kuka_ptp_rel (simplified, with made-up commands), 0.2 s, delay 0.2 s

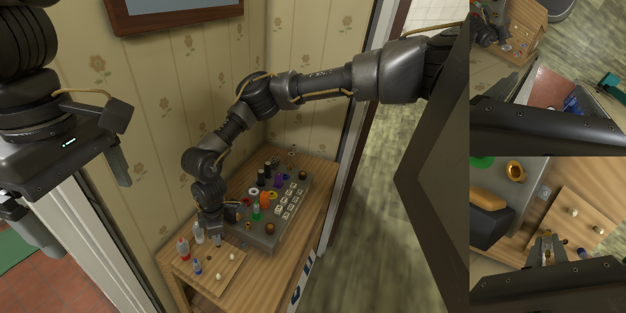R joints 74 21 -110 81 -62 -11 122, 518 -188 57, 1 0 -100, -47 88 0, 19. L joints 121 3 -111 78 -78 34 163, 559 62 453, 0 0 -100, 0 100 0, 110. Torso joints 876. Base. Camera 308 203 671, 26 -77 -58, -96 -28 -6

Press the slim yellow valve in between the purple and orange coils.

R: PTP_REL {A1 3.90, A2 4.88, A3 1.88, A4 8.87, A5 -3.93, A6 0.35, A7 5.72}
R: GRIP(0.3)
L: PTP_REL {A1 -0.03, A2 -0.09, A3 -0.02, A4 -0.08, A5 0.00, A6 0.00, A7 0.00}
